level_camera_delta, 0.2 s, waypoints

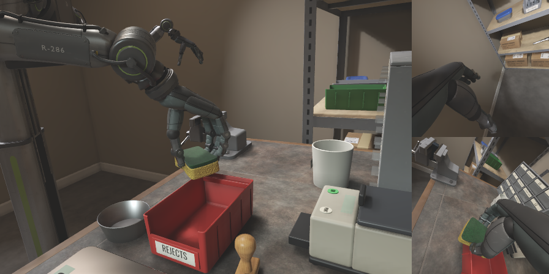R -36 209 578, -1 100 0, 84 1 54, 50, tips 19 19 149, 25 87 150, 5 86 149, -15 82 145, -33 83 130. L -98 47 1774, 0 100 0, -97 0 -23, 114, tips 18 13 147, 25 -124 148, 5 -124 149, -15 -125 145, -33 -123 122. Camera 337, -2 28 96, 100 8 0

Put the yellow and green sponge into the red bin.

R500498468500477500485t499506499i500497499m500498499r500498500l500500500 L500500500
